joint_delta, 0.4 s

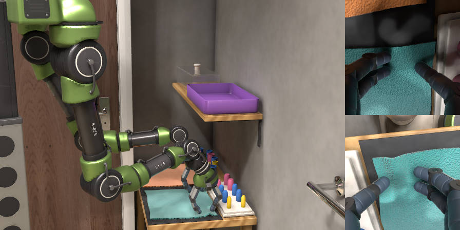R joints -11 3 98 -21 -66 -147, 543 -170 762, 0 0 -100, -94 34 0, 33, tips 0 -26 146, 12 23 146, -12 23 146. L joints -21 19 77 8 -56 167, 610 0 762, 0 0 -100, 85 -53 1, 32, tips 0 26 146, 12 -24 146, -12 -24 146. Torso joints 588. Base. Camera -291 -1408 1480, 48 85 -24, 87 -49 0

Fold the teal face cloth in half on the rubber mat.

R500500497500501501489t500509498i500495499m500496499 L500500497501501499487t500489497i500506498m500507498 B500500500
